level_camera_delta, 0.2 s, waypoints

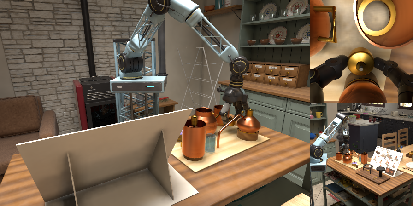R 377 367 907, -1 100 9, 86 -4 52, 43, tips 0 -36 176, 30 107 171, 0 31 177, -30 107 171. Camera 436, -1 28 96, 100 3 0

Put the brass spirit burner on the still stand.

R499492501500500500486t500512497i500493504m500482495r500493504
